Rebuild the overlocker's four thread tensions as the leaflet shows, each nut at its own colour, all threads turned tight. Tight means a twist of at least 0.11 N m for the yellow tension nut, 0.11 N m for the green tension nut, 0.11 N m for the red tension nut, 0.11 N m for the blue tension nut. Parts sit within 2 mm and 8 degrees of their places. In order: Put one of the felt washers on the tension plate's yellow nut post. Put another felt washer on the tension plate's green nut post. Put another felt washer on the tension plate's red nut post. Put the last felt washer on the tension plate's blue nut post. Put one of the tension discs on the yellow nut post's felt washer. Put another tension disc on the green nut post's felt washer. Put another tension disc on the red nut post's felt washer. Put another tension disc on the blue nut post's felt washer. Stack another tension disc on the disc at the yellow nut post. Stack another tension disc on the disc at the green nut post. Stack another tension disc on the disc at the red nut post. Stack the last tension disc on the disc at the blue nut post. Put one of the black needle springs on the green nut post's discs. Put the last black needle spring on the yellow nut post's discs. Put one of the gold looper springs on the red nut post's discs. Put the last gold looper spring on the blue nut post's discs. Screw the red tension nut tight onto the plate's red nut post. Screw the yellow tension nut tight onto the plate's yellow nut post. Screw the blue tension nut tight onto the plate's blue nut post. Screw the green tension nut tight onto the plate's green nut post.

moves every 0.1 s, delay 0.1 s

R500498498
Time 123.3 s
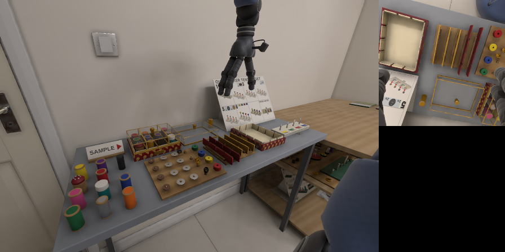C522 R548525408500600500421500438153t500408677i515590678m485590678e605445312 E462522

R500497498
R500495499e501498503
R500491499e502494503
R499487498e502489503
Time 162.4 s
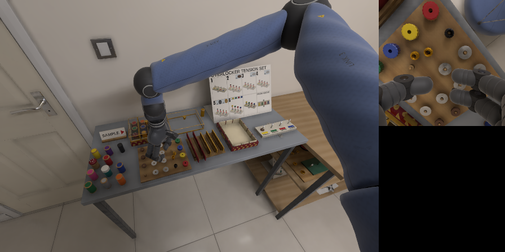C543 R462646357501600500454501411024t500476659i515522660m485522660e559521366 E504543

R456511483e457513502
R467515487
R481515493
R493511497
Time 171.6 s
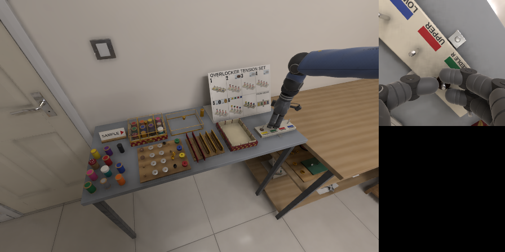C543 R617654414500600500454500411004t500484659i515506660m485516660e657526322 E504543

R499504499
R499504499
R499504499
R499505499e501513502
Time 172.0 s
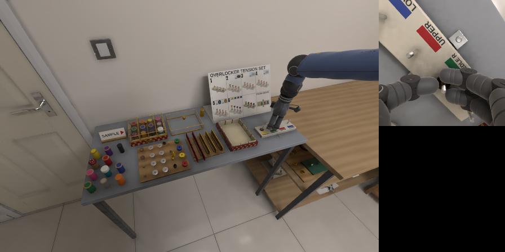C543 R617657415500600500454500411004t500484659i515506660m485516660e657527322 E504543

R499505499e503517501
R499503499e502513501
R499500499e501508501
Re499504502
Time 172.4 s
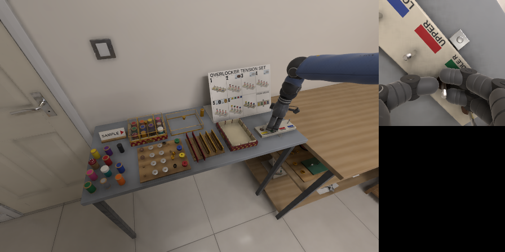C543 R617658414500600500454500411004t500484659i515506660m485516660e658531322 E504543

Ri500501501
Rt500503498
Rt500501499i500501500m500498499
Rt500500501i500500499m500499500
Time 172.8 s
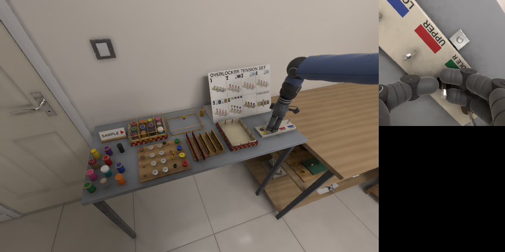C543 R617658415500600500454500411005t500484659i515506660m485516660e658531322 E504543

Rt500498500i500502500m500502500
Rt500497500i500503500m500503500
Rt500495500i500505501m500505500
Rt500493500i500515501m500508500
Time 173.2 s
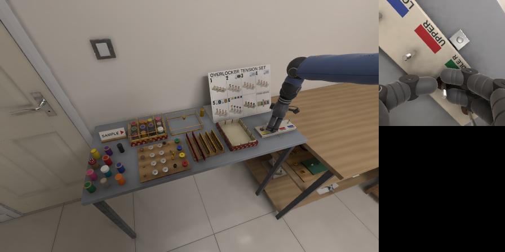C543 R617658414500600500454500411010t500481659i515508660m485518660e658531322 E504543

Rt500495500i500514500m500504500
hold
hold
hold
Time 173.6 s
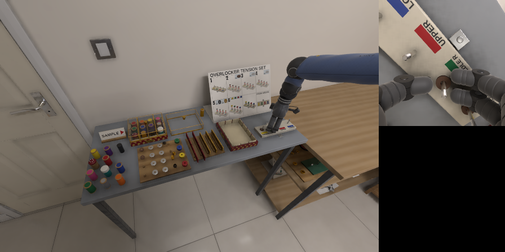C543 R617658414500600500454500411024t500476659i515522660m485523660e658531322 E504543

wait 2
R499494499
R499487499
R497478499
R493470497
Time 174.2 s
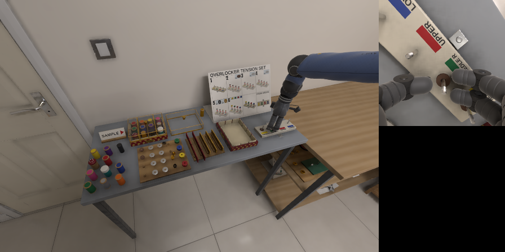C543 R616654414500600500454500411024t500476659i515522660m485523660e658529321 E504543

R481471494
R463481489
R449493485e489496511
R445498484e486497514
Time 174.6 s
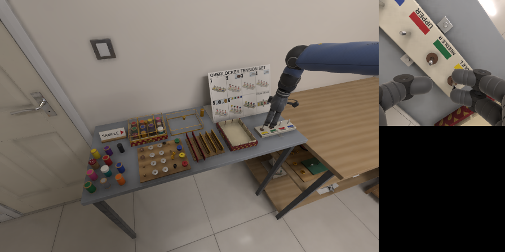C543 R603646411500600501454501411024t500476659i515522660m485523660e656525322 E504543

R447499484e485498515
R446499483
R446498483
R446498484
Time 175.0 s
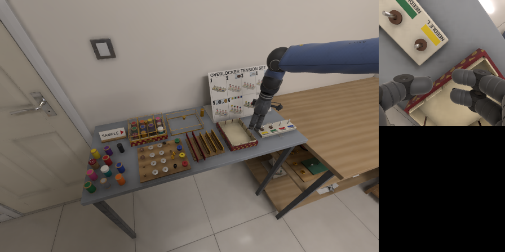C543 R581646404501600501454501411024t500476659i515522660m485523660e650524329 E504543

R446499484e480502519
R446499484e477500520
R446498484e476500520
R446498483e475502520
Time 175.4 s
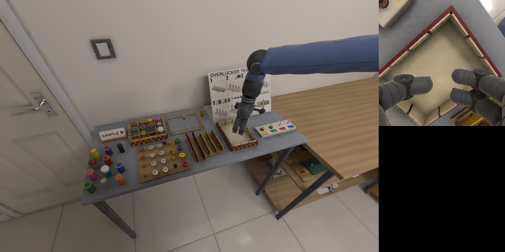C543 R559646398501600500454501411024t500476659i515522660m485523660e640523337 E504543

R447498483e474502520
R446499483e471503521
R446499484e469503521
R446499484e467503521
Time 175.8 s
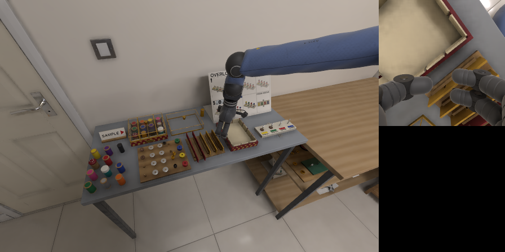C543 R537646391501600501454501411024t500476659i515522660m485523660e627523346 E504543

R447498484e466502520
R447498484e464504520
R446499484e459493518
R446499484e454484516
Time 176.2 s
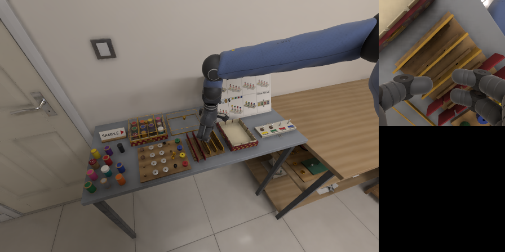C543 R516646385501600500454501411024t500476659i515522660m485523660e611522354 E504543

R446498483e454488515
R446498483e457499515
R447499484e458505514
R447500484e457505513
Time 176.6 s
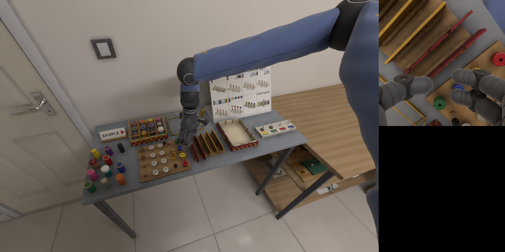C543 R494646378501600501454501411024t500476659i515522660m485523660e591519360 E504543

R446499484e456504511
R446498484e455505510
R446499483e454505508
R447499484
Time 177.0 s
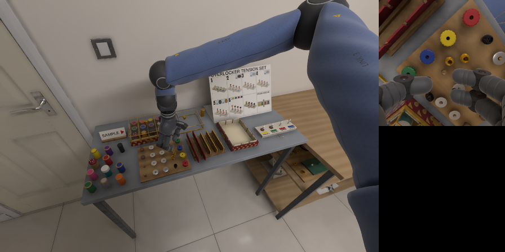C543 R472646372501600501454501411024t500476659i515522660m485523660e571520364 E504543

R446500483
R447501484
R451506484
R458511487e461511501
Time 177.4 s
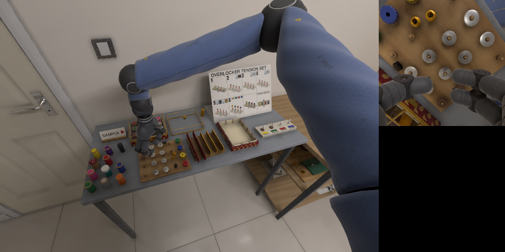C543 R450647365501600500454501411024t500476659i515522660m485523660e550523366 E504543

R470514491500500501500
R483515494
R494512497
hold
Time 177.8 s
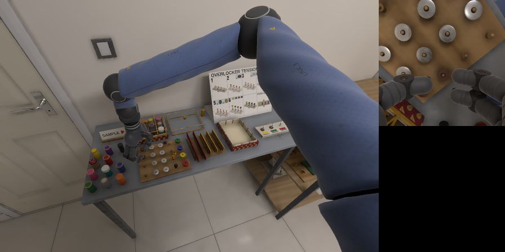C543 R442653363501600500454500411024t500476659i515522660m485523660e542527366 E504543

hold
hold
hold
R499505499
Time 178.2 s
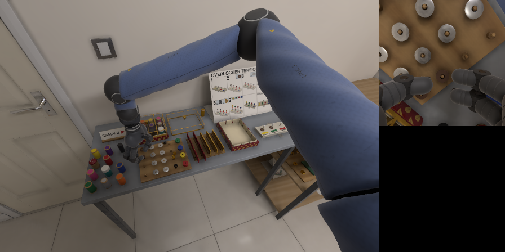C543 R442654363500600500454500411024t500476659i515522660m485523660e542527366 E504543

R499510499
R500512499
R500510499
R500506498
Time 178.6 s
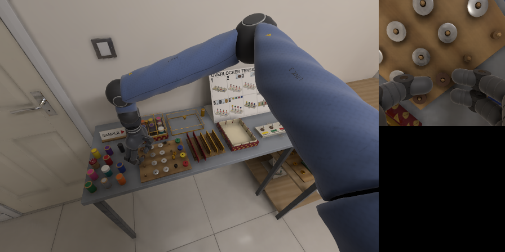C543 R442658363500600500454500411024t500476659i515522660m485523660e542531367 E504543

R499502499
hold
hold
Rt500505500i500496500m500495500
Rt500506500i500495500
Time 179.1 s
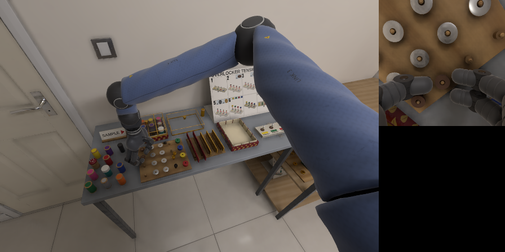C543 R442659363500600500454500411023t500477659i515522660m485522660e541531367 E504543

Rm500495500
Rt500504500i500495501m500495500
Rt500503500i500495500m500495500
R500499499t500503500i500495500m500495500
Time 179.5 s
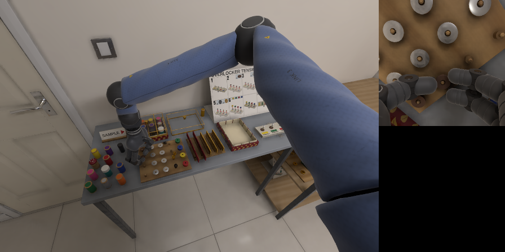C543 R442659363500600500454500411011t500483659i515516660m485515660e541531367 E504543

Rt500499500i500495500m500495500
Rt500498499i500495500m500494499
Ri500494500m500494499
Rt500501499i500497499m500497499
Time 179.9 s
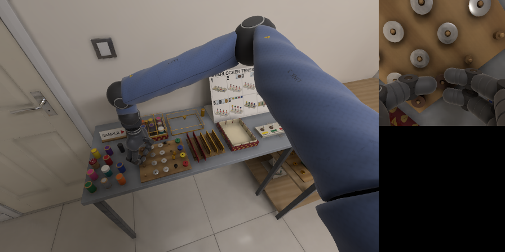C543 R442659363500600500454500411009t500480659i515511661m485511661e541531367 E504543

Rt500504498i500499498m500498498
Rt500506498i500498498m500498498
R499498499
R499492499
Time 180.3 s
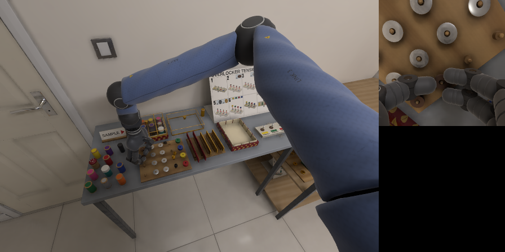C543 R442659363500600500454500411008t500481659i515512661m485512661e541531367 E504543

R500485499
R506475501
R514469503e516477497
R529473508
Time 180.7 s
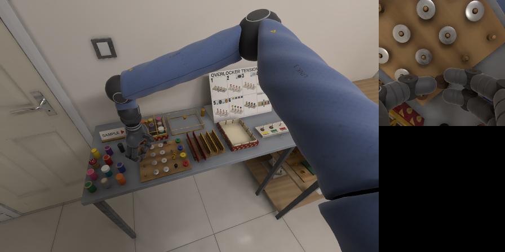C543 R445650363500600501454500411008t500481660i515512661m485512661e546525366 E504543

R543483511
R551492514
R553496515
R552499515e548498496
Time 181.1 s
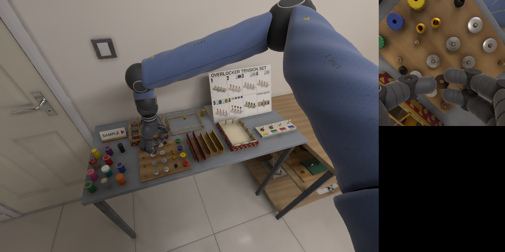C543 R464646369500600500454500411008t500481660i515512661m485512661e565521365 E504543

R551500514e547497494
R550499514e546497492
R551499515e547497490
R552498515
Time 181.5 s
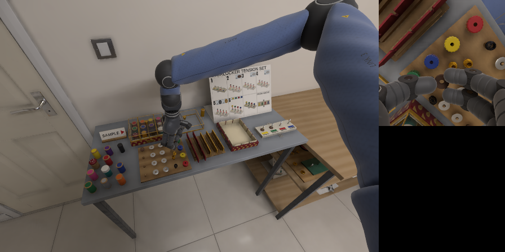C543 R486646376500600500454500411008t500481660i515512661m485512661e586519362 E504543

R552499514
R551499515
R551499515e542499485
R551499515e540498484
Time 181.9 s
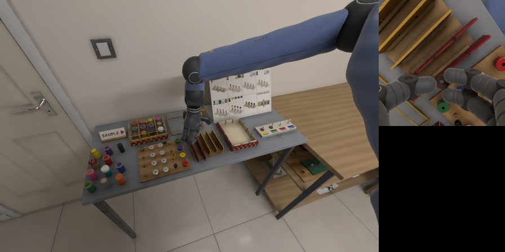C543 R508646382500600500454500411008t500481660i515512661m485512661e605518356 E504543

R551499514e538499483
R552499515e538501482
R552499515e537501481
R552498515e534501481
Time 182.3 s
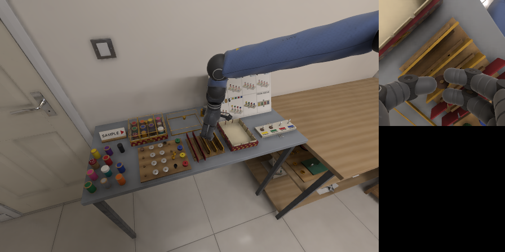C543 R530646389499600500454500411008t500481660i515512661m485512661e621518348 E504543

R552499514e534502480
R551499514e532502480
R552499514
R552498515
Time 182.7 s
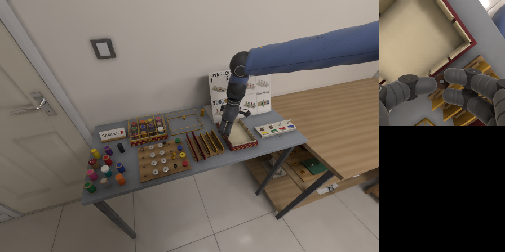C543 R552646395499600500454499411008t500481660i515512661m485512661e635518339 E504543

R552498515
R551498515e523501482
R551498515e520500483
R550499514e519502484
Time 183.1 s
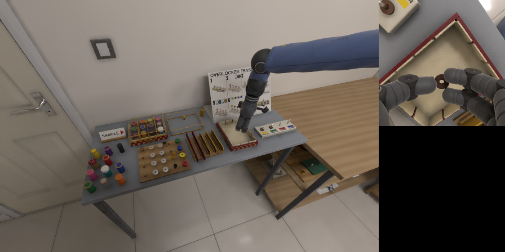C543 R573646402499600499454499411008t500481660i515512661m485512661e645518331 E504543

R552499514e519505484
R552498514501500499500e516504486
R551498515e514504487
R551498515e512504489
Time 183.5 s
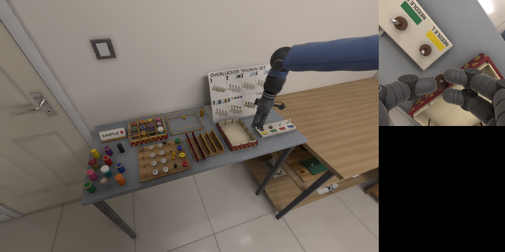C543 R595646408499600500454499411008t500481660i515512661m485512661e652519324 E504543

R551499514e510505491
R551498514e508504493
R551499514
R546498513
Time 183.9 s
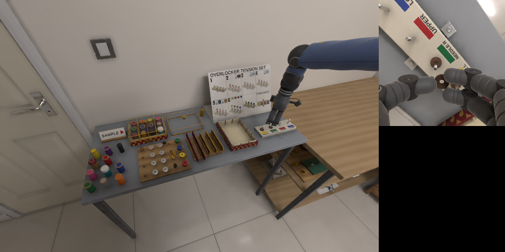C543 R617646415499600500454499411008t500481660i515512661m485512661e657520320 E504543

R539500510
R528502507
R517504505
R507502502t500504498i500498499
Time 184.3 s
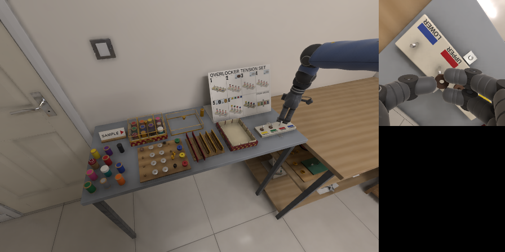C543 R630647419499600500454499411008t500481660i515512661m485512661e658522320 E504543

Rm500498499
hold
hold
hold
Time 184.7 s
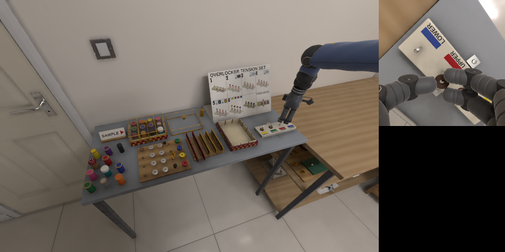C543 R631648419500600500454500411008t500481660i515512661m485512661e658522319 E504543

hold
R498498499
R498497499
hold
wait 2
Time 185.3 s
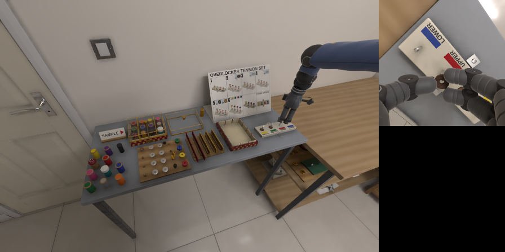C543 R631647419500600500454500411008t500481660i515512661m485512661e658522319 E504543

R499499499
R498501498
R498503498e501512503
R498504498e502515503
R499505499e502514502
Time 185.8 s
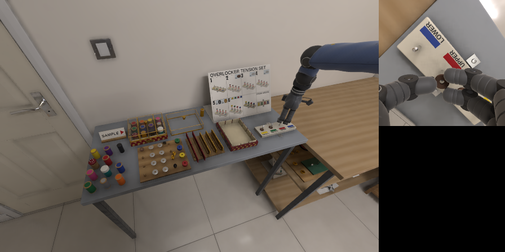C543 R631649419500600500454500411008t500481660i515512661m485512661e659525319 E504543

R499504499
R499504499
R499504499
R499504499
